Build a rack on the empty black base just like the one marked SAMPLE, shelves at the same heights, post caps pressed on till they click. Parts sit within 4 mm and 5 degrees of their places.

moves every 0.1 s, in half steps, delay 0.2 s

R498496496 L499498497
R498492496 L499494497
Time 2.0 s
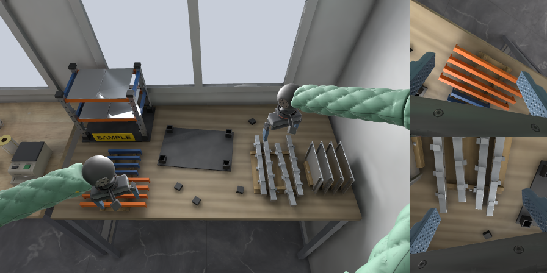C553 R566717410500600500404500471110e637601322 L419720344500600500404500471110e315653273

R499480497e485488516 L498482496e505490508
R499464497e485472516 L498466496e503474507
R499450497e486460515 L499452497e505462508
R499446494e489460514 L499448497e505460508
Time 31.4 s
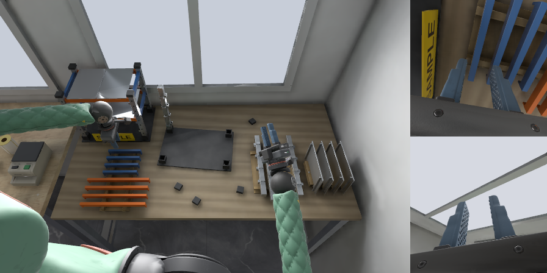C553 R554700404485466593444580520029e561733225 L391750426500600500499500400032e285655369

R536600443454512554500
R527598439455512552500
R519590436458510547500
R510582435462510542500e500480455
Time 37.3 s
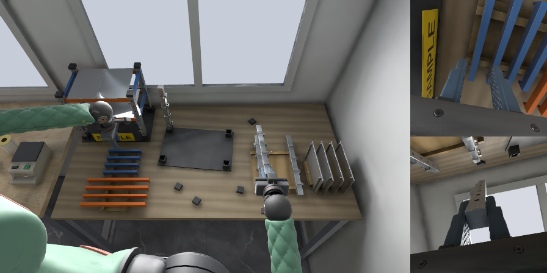C553 R549725380503550587400500503022e555733214 L391750426500600500499500400032e285656370

R447410528474500500500
R446422525476502501500e577472655
R446426525477502502500e577456655
R447432523478500501500e545468654
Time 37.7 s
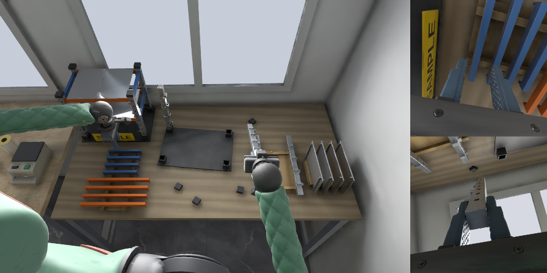C553 R538707386503567574400500504021e569732244 L391750426500600500499500400032e285656370

R443438523478500501500e507484658
R436442526478500501500
R426448531477500502500
R418454533476502504500
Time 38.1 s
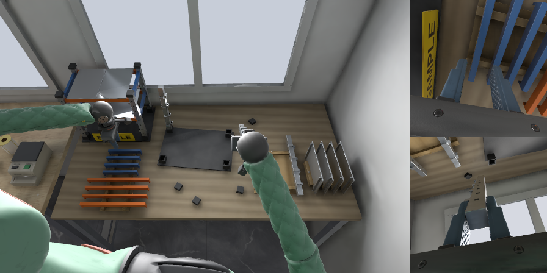C553 R527694391504580560400500506022e574727275 L391750426499600500499500400032e285655369

R415466534476500504500e471466650
R417476530477500502500e526422628
R424486527480500502500e555392608
R424494527479502503500e543392605
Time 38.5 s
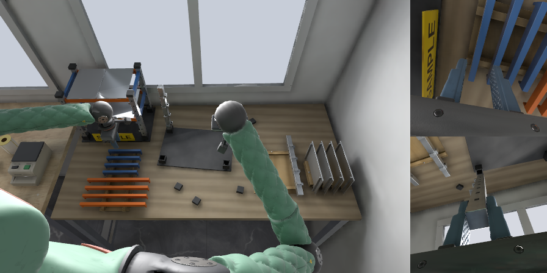C553 R510687399503590544400500507021e571718306 L391750426500600500499500400032e285655369

R417502526476502504500e517402608
R406506528475502503500e493412612
R397508532472502503500e472420612
R391508530472502503500e455430609
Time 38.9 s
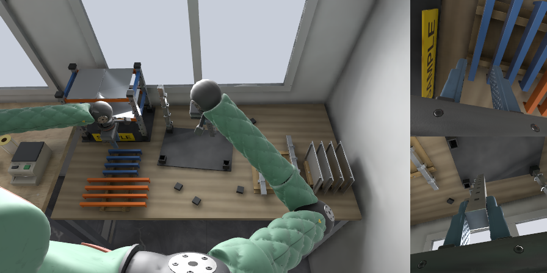C553 R493687405503596527400501508022e576698328 L391750426500600500499500400032e285655369

R390506528472502503500e441438605
R390502520472502503500e432448597
R389496518471502505500e430440593
R390492513472502506500e437424588
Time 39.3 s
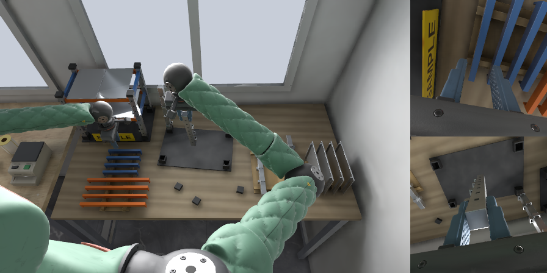C553 R471689411502600505400501510022e565684350 L391750426500600500499500400032e285655369

R395490509476502504500e444414581
R411500505482502503500e448424567
R436512504489502502500e462446545
R463524503495502504500e481460526
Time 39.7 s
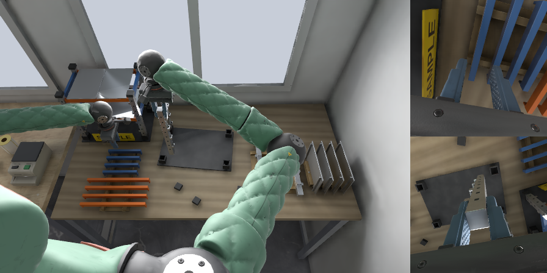C553 R448688414500599485401501511022e554668366 L391750426500600500499500400032e285655369

R484526499e495464516
R498518499e500476507
R504508498e494490506
Re490500505
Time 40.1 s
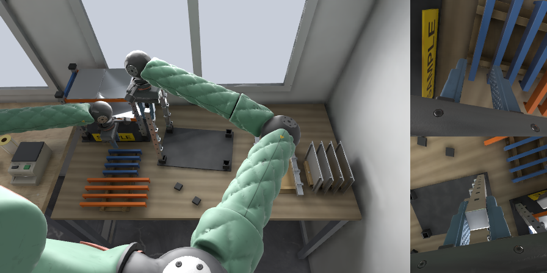C553 R441693415498598482401500511022e553661369 L391750426500600500499500400032e285655369

R501496498498500499500
hold
hold
R504498498503500502500e498496503
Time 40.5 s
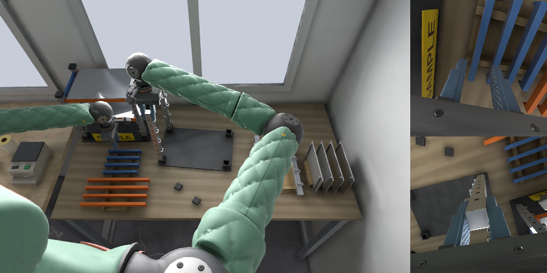C553 R441694415499598481401501511022e553660370 L391750426500600500499500400032e285655369

R506502499506500502500e505484503
R506506499507500500500e504478505
R504510498e498482506
R502518497e495494504
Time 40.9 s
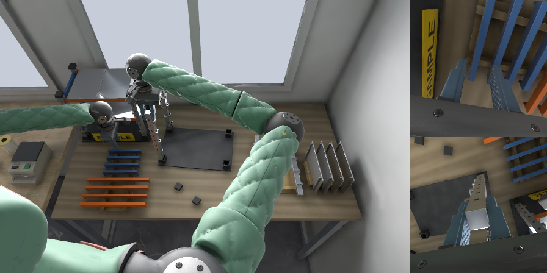C553 R441695416498599484401500511022e555657369 L391750426500600500499500400032e285655369

R501518498
R501520498
R502524497
R502524497
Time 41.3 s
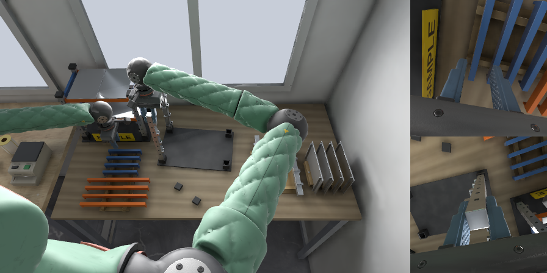C553 R441699416498599485401500511022e556657369 L391750426500600500499500400032e285655369

R502522497
R500514496
hold
hold
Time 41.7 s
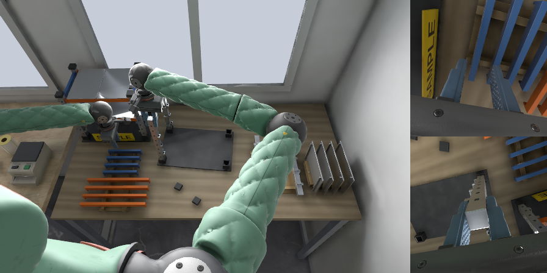C553 R441704416498599485401500511022e556660368 L391750426500600500499500400032e285655369

hold
R502502497499500502516
hold
hold
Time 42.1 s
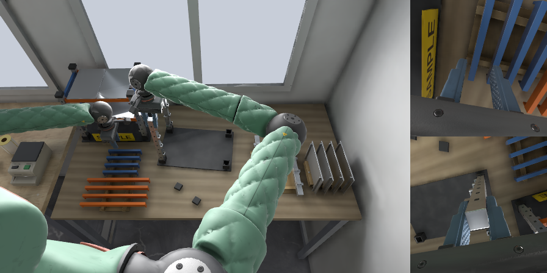C553 R441704416498599485401500511022e556660368 L391750426500600500499500400032e285655369

R502496497500500500500
R502492497
R501482498
R502472501
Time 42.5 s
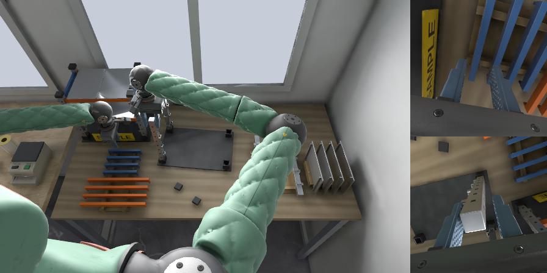C553 R441705416498599485401500511038e556660368 L391750426500600500499500400032e285655369

R502460504
R505454503
R510450504
R524450503498498499500
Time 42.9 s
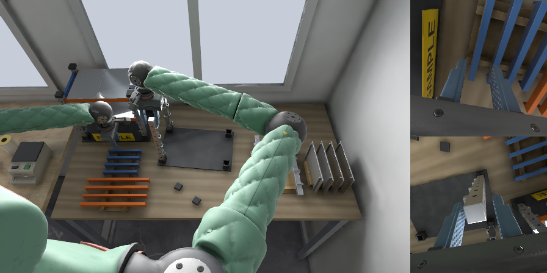C553 R441699417498599485401500511038e555657369 L391750426500600500499500400032e285655369

R544460504497498501500
R567478507497498501500e537484483
R587506505494496501500e549492472
R595528508493496500500e549510464
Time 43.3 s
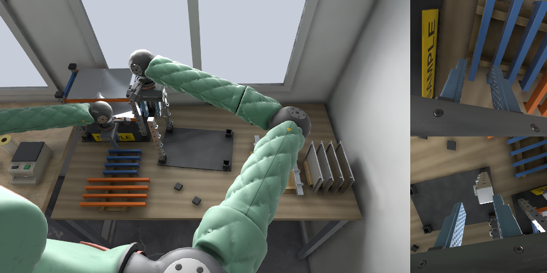C553 R448691418498599484401500510038e561652367 L391750426500600500499500400032e285655369

R595546508493498500500e545520462
R593556507496496500503e543520461
R589558504496496500500
R591556503494498501500
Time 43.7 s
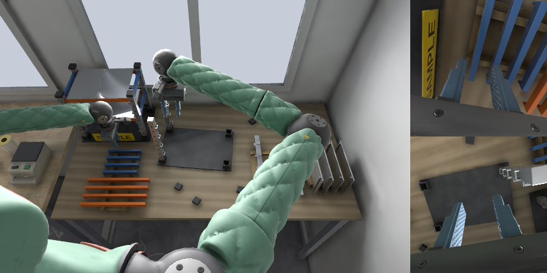C553 R467698420498598479400500508038e573654358 L391750426500600500499500400032e285655369

R591558498493498500500
R595556496496496500500
R594554493496496500500
R594554493496496500500e529510466
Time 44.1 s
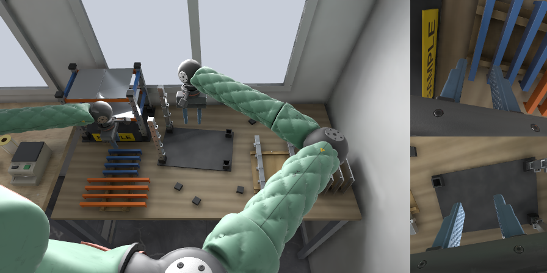C553 R486711421498597475400500506041e583658348 L391750426500600500499500400032e284655369

R594554490494496501500e528506468
R592552489496496500500
R595552489496498500500
R595552489496498500500
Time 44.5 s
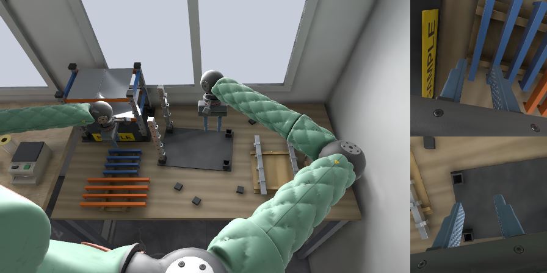C553 R506723419499596471400499503041e591659338 L391750426500600500499500400032e285655369

R594550490
R595550489
R593552488e516504475
R593552488
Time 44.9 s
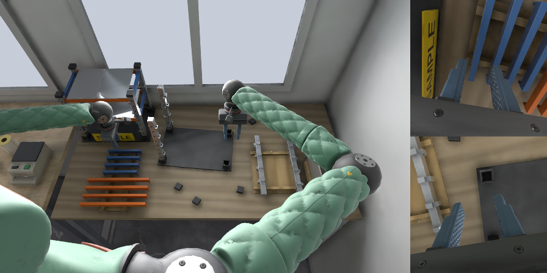C553 R526734417499595468400500502041e597661329 L391750426500600500499500400032e285655369

R594548490
R586546491
R571538493
R551526494
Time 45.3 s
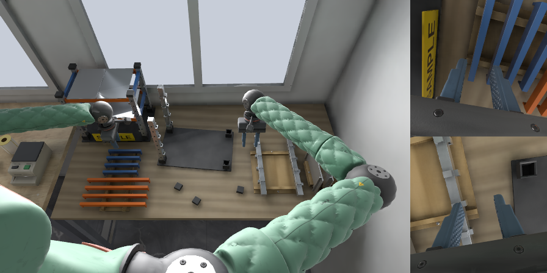C553 R546745415499595468400499501041e602661321 L391750426500600500499500400032e285655369

R523510493
R505500496
hold
hold
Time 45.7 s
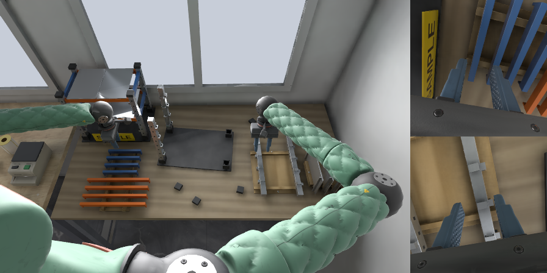C553 R555751414499595468400499502041e603662319 L391750426500600500499500400032e285655369

hold
R498514489
R499534478500498500500
R498550473e490520505
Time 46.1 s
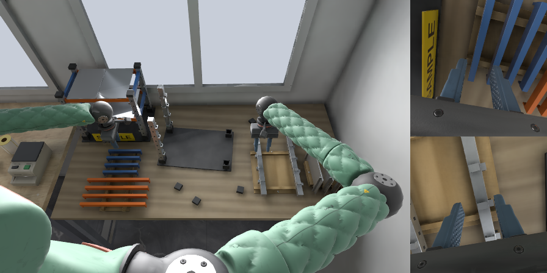C553 R555751414499595469400500501041e603662318 L391750426500600500499500400032e285655369

R497554472e489522507
R497552479e485526509
R496542491e481524514
R498532496501500498500
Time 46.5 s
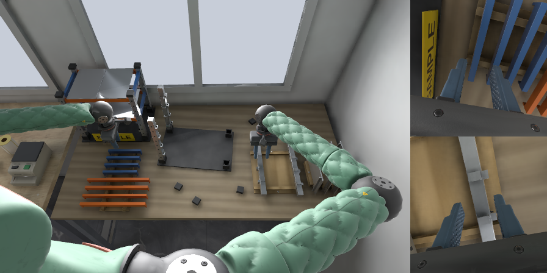C553 R555762409500595468400500501041e603666317 L391750426500600500499500400032e285655369

R498522496
R499510497
R498502499
hold
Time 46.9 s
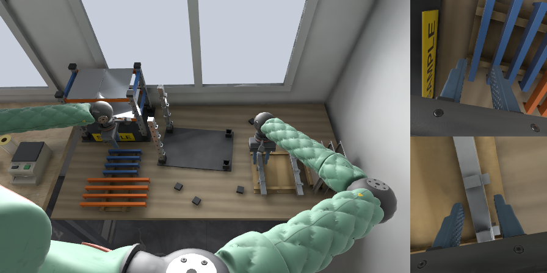C553 R554769408500595468400500501041e602668318 L391750426500600500499500400032e285655369

hold
R497496498500500500460
hold
hold
hold
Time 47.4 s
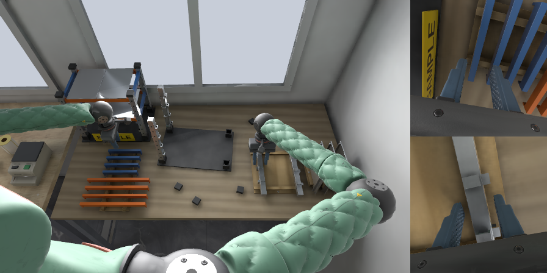C553 R554769408500595469400500501041e602668318 L391750426500600500499500400032e285655369

hold
hold
R498494499
R498480499
R498462499
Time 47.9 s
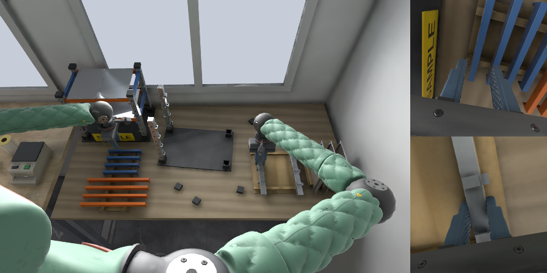C553 R554769409500595468400500501022e602668318 L391750426500600500499500400032e285655369

R497448501504500500500
R494440506509500501500
R487444513517502499500
R478450524524502499500
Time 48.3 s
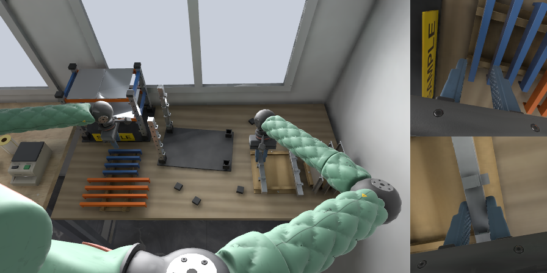C553 R554761409500596472400500500022e604664315 L391750426500600500499500400032e285655369

R475460529532502499500
R473462535538502500500
R472464537539502501500e507492493
R471462534539502498500
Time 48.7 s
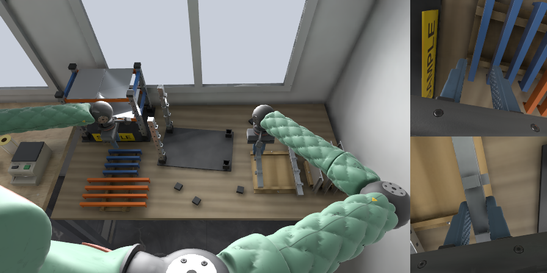C553 R549752416500600494400500502022e607661311 L391750426500600500499500400032e285655369

R472462532539502498500
R471462534539502498500
R473462535539504498500
R470462536539504498500
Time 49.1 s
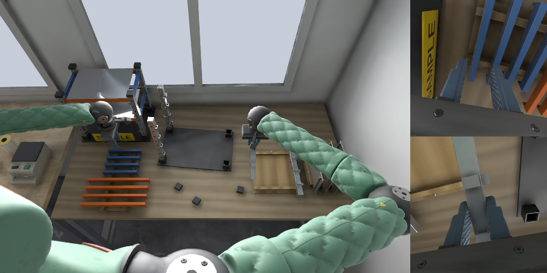C553 R544745423501598522400501504022e610660307 L391750426500600500499500400032e285655369

R470462536539502498500
R470462536539502498500
R470462536540502497500
R468464536540502497500
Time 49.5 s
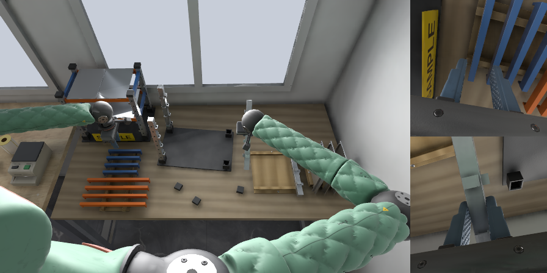C553 R538738432503588548400500506022e610661305 L391750426500600500499500400032e285655369

R469464537540502497500e485528512
R468466536540502497500e481532514
R470464536540502497500e480538513
R471462534540504497500e477542514
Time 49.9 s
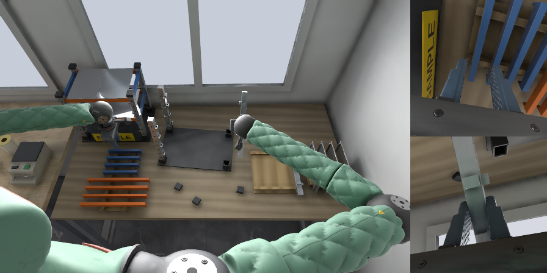C553 R532731440506571571400501508022e608666305 L391750426500600500499500400032e285655369

R471460534540502497500
R472458532540502497500
R471458531535502496500
R469460530531502496500
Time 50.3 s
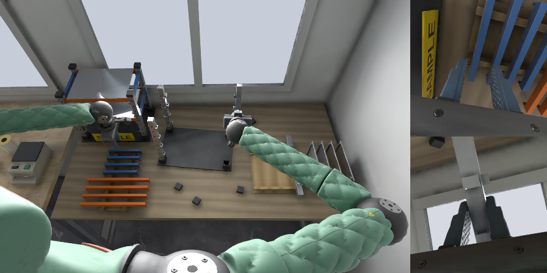C553 R527723447508548587400500510022e605674306 L391750426500600500499500400032e285655369

R474476526523502498500
R481494519514502500500
R487512509
R493520503503500499500e483516515
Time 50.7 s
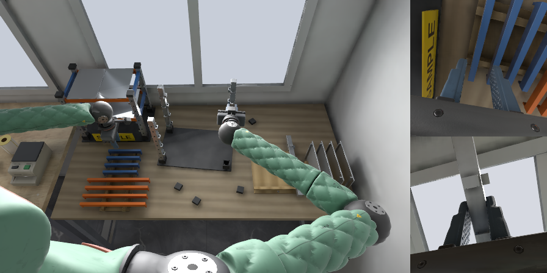C553 R522719454510532594401500511022e600682308 L391750426500600500499500400032e285655369

R498512499
R499502497
hold
hold
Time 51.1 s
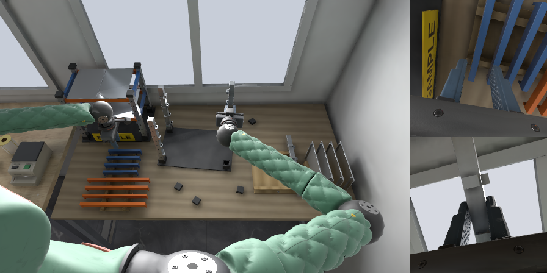C553 R521722454511531594401500511022e599683309 L391750426500600500499500400032e285655369

R499502497
R499508497
R498512496
R498514496
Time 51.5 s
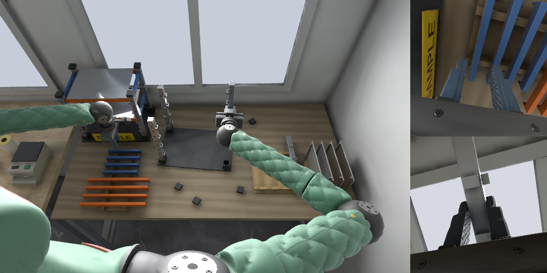C553 R521723454510531594401500511022e598684309 L391750426500600500499500400032e285655369

R498516496
R499518497
R499520497
R499520497
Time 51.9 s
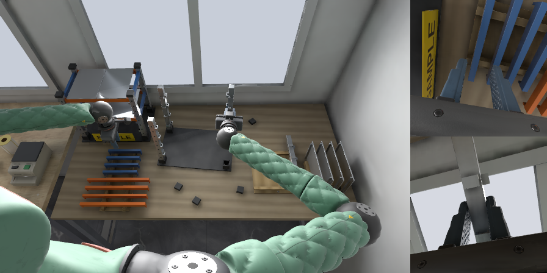C553 R521728454510531594401500511022e597686308 L391750426500600500499500400032e285655369

R499520497
R499518497e486512510
R499508497e490508512
R499500497e493504512
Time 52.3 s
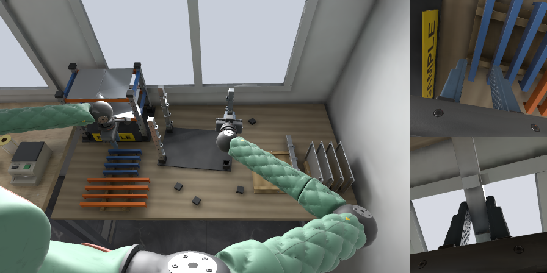C553 R521733454510531594401500511022e596688308 L391750426500600500499500400032e285655369

Re491506511
hold
R499502497500500500516
hold
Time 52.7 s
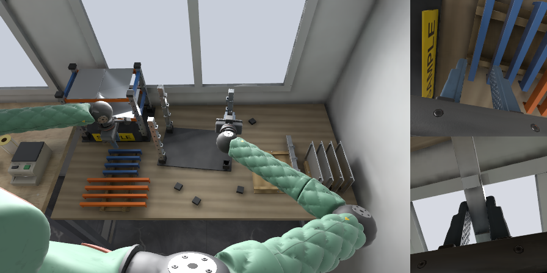C553 R521733454511531594401500511022e596688308 L391750426500600500499500400032e285655369

hold
hold
R498494496
R497490486
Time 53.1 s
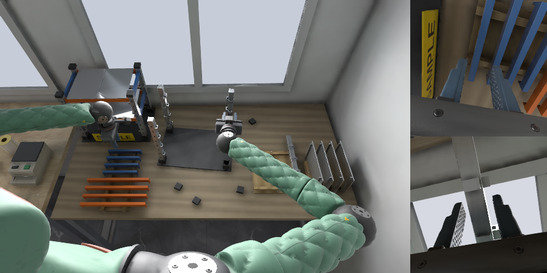C553 R521733454510531594401500511038e596689308 L391750426500600500499500400032e285655369

R497488475
R499486464
R501486458e512490489
R516492456496500500500
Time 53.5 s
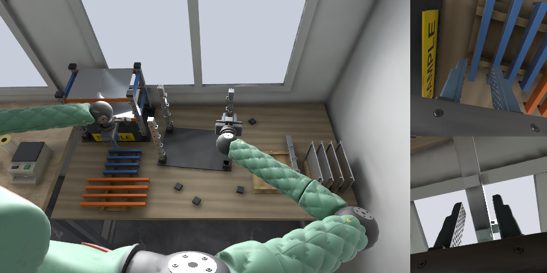C553 R521732450510531594401500511038e598688305 L391750426500600500499500400032e285655369

R536500454490498501500
R562510454483498501500
R583518455478498501503
R594522456477496499500e542436463
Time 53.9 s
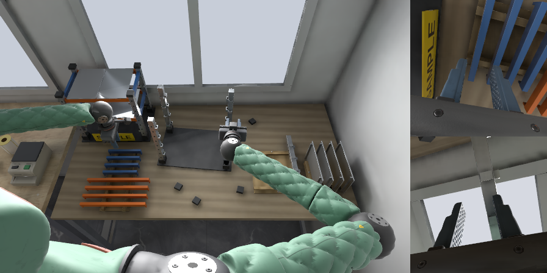C553 R528732440510538592401500510038e605681298 L391750426500600500499500400032e285655369

R600524454476496501500e542428463
R597524455475496503500
R598524453473496502500
R598524453474496500500
